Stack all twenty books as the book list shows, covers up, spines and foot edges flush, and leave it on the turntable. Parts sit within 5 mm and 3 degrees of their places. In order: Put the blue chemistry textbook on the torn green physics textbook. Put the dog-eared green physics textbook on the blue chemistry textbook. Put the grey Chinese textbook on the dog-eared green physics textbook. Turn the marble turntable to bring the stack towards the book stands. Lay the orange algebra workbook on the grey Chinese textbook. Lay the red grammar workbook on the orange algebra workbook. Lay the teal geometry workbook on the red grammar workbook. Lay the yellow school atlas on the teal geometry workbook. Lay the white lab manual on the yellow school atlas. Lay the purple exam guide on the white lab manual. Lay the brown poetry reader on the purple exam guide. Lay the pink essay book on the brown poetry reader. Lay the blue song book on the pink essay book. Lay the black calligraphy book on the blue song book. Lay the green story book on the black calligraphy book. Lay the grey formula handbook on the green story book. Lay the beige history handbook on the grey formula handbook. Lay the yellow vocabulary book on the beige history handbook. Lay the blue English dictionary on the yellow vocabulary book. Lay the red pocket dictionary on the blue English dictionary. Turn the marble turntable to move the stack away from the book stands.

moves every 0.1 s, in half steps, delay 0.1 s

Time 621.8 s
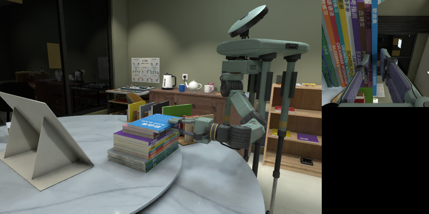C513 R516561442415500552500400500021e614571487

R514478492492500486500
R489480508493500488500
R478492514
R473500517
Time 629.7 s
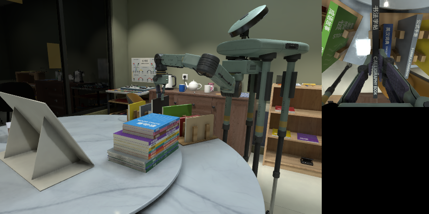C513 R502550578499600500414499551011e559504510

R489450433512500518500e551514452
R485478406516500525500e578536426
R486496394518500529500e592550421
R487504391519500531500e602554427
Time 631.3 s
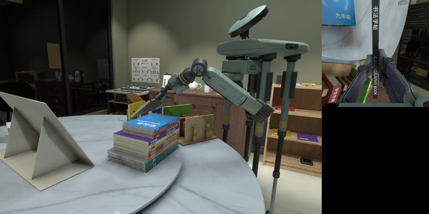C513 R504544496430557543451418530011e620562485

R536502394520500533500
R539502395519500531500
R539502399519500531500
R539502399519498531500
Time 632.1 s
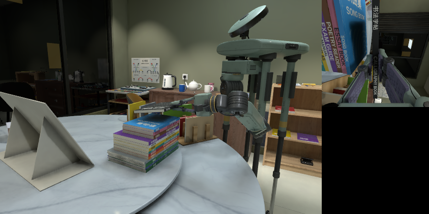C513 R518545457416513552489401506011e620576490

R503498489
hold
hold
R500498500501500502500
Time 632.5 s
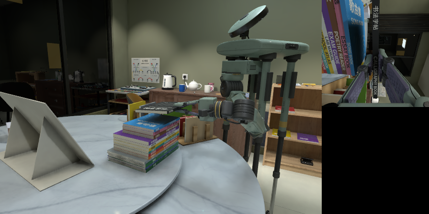C513 R520545452415507552494400504011e619576489

hold
R493508492502500504500
R480524479504500507500
R469538467505500509500
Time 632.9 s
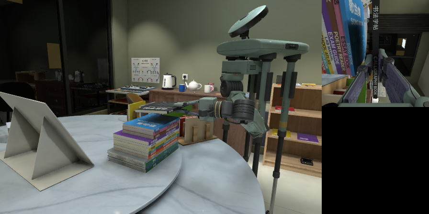C513 R520546452415507552494400504011e618576489

R464546463507500508500
R472544470506498506500
R483540482503498505500
R493530492501498502511
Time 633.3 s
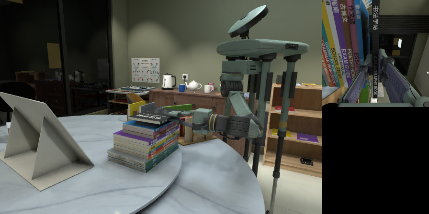C513 R514555445415500553500400500011e610575489

R497514499
hold
hold
hold
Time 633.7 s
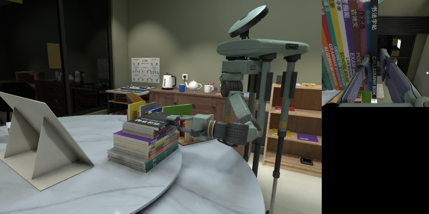C513 R513558444415499552501400500022e609576489

hold
R513500491
R539500475
R547492470496500497500
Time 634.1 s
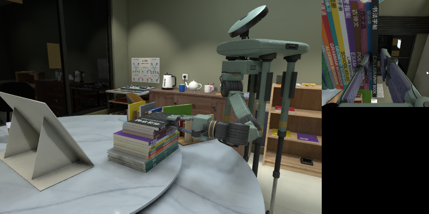C513 R514558443415499552500400499022e609576489

R528480485492500489500
R499476503492500486500
R483486514495500491500
R476496515
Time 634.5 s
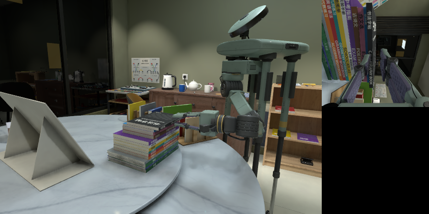C513 R519555441415507552494400504022e612571487

R475500516
R476500515
R478500514
R484500509
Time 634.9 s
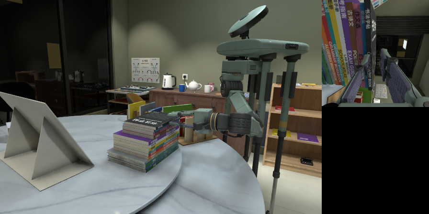C513 R514555444415508552493400504022e611572487

R491500505
R508496498
R529488487499502498500
R546472493496500493500
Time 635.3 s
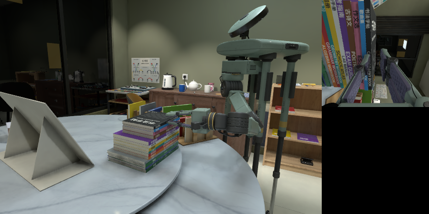C513 R513554444415508552493400504022e610572488

R553450519490500485500
R551438543487500480500
R544438549487500480500
R533456537491500484500
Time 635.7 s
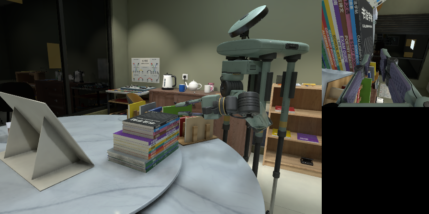C513 R524544449416520551483402511022e619569487

R518476520495502491500
hold
hold
hold
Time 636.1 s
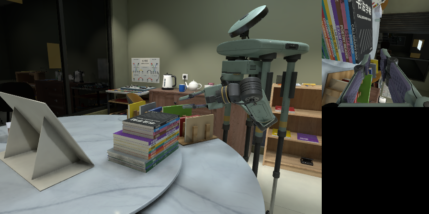C513 R527540452418527550477404514022e625566486

R503502535491504491511
R505506572481510481500
R504510596473512476500
R504514600472514474500
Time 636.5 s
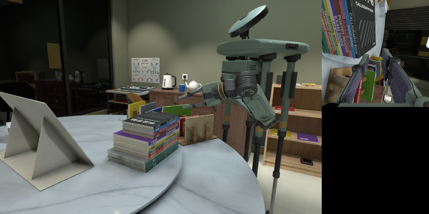C513 R527541464424541551468409526033e628565486

R504518605471514472500
R505516606471514472500e512476496
R504514605472514474500e503470494
R502514608471514472500e495464491
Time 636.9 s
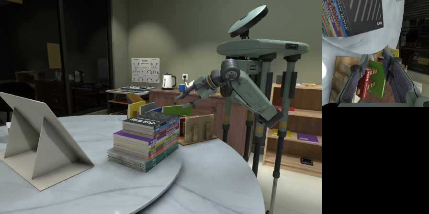C513 R528544483436561547457421544033e631562486

R501514606471514472500e492454489
R501514606474514473500
R501514606474514473500
R501514606474514473500
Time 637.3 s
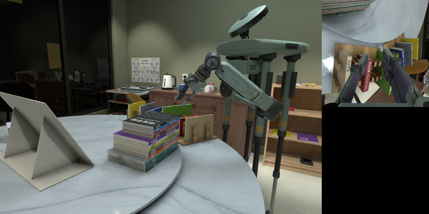C513 R528547505454581538448442563033e630553484

R500514609474514473500
R500514614472514474500
R499512612472514474500
R500512609474514473500
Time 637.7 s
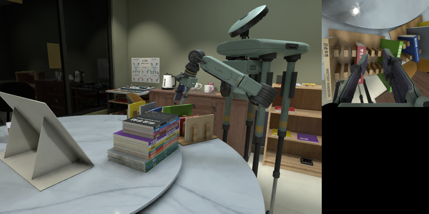C513 R528550528474594523446466577033e619537482

R501512611474514473500e390416519
R500514609475514475500
R499512596477512478500
R499510573482508483500
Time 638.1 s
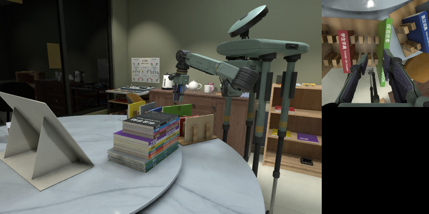C513 R528553550494600507450491586033e598519485

R500504543491504491500
R500500516498502496500
hold
hold
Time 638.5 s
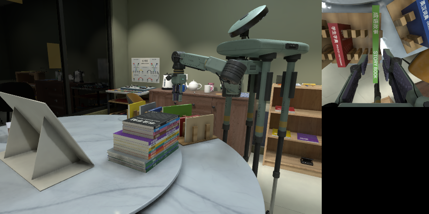C513 R528554558500600500452500588033e586511491

R500520500
R498540501
R497548499
R498542501
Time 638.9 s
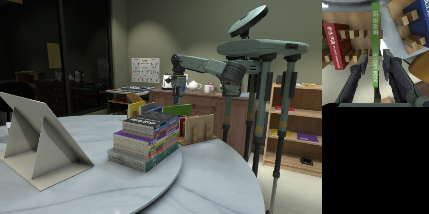C513 R528559558500600500452500588033e586513490

R500534500
R500526500
R500516500
hold
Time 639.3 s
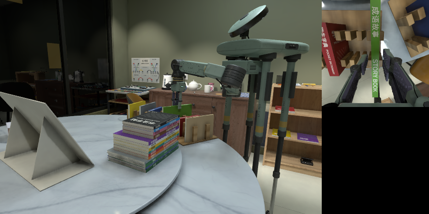C513 R528566558500600500452500588033e586516489

hold
R500498500500500500467
hold
R500500500
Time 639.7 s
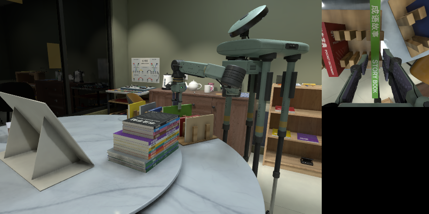C513 R528566558500600500452500588026e586516489

hold
hold
hold
hold
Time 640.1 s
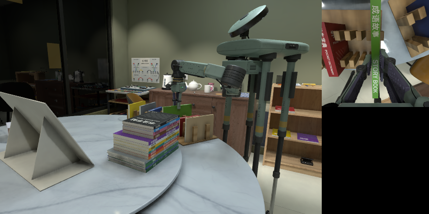C513 R528566558500600500452500588015e586516489

hold
R500494500
R500464500
R499428498e501474506
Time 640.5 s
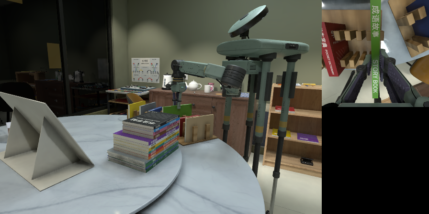C513 R528565558500600500452500588015e586516489

R500400500e499462512
R503392496501500502500
R505412479509496509500
R511440458516494517500
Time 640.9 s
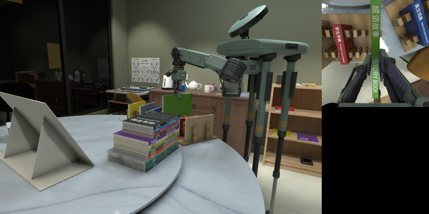C513 R528545557499600501452498588015e586509492

R513470436523492522500e605534464
R511484424526490522500e618546466
R509488416527488524500
R508490409527488524500
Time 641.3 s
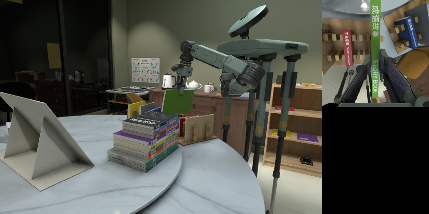C513 R530540544483597517449477583015e604515486

R506490406527490524500
R503490405527490524500
R502488406526488527500
R501488404526488527500
